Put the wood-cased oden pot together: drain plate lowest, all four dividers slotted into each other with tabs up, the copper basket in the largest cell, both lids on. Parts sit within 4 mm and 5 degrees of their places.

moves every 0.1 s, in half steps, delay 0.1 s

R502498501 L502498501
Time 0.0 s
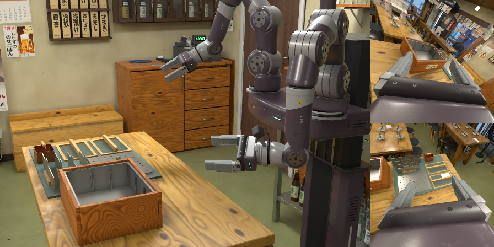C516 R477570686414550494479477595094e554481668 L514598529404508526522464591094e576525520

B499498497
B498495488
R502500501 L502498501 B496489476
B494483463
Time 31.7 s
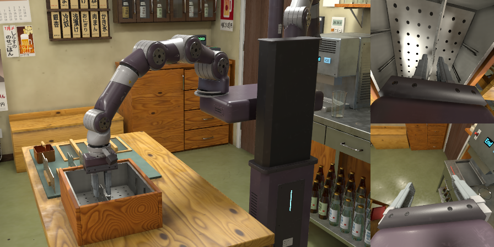C516 R632569784483550585592477532094e624480706 L435639550501600501408501461027e471536588

L503428503
L500434503
L500452503
L500470503
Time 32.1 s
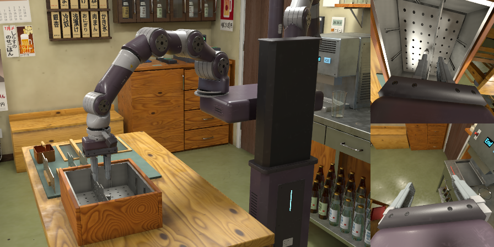C516 R632569784483550585592477532094e624480706 L435625550501600501408501461027e473526590

L502486501
hold
hold
hold
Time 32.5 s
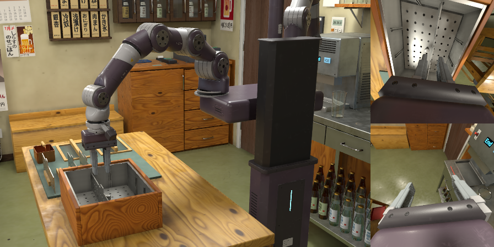C516 R632569784483550585592477532094e624480706 L435622550501600501408501461027e474523591

B504501499
B516504496
B529507493
B535508492
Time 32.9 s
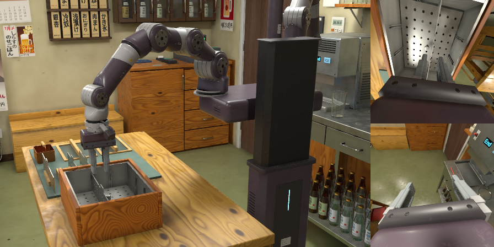C516 R632569785484550585592477531094e623480708 L432621553501600501408501461027e472523593

B530506493
B517503496
L509498492502500501500
hold
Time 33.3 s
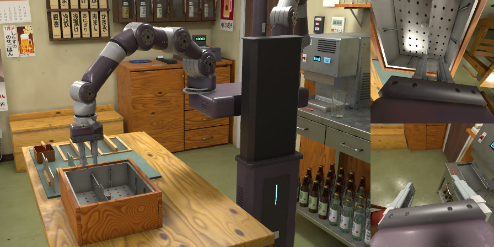C516 R625570796486551585592476530094e617480716 L422622568502600500407502463027e463523605

L509498489
hold
hold
hold
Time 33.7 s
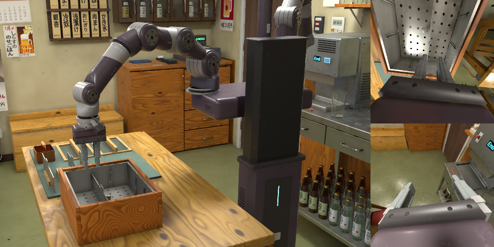C516 R627569793485550585593477530094e617480716 L424622564501600501407501463027e464524604

hold
hold
hold
hold
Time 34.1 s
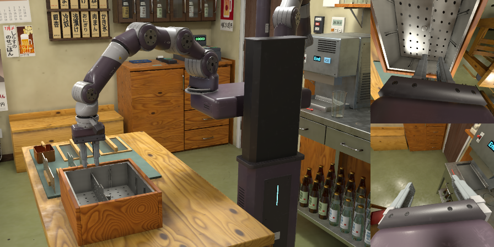C516 R627569794485550585593477530094e617480716 L424622565501600501407501463027e464524604

L492498509
L482498519497500503500
L466500529490500512500
L450500536482498522500
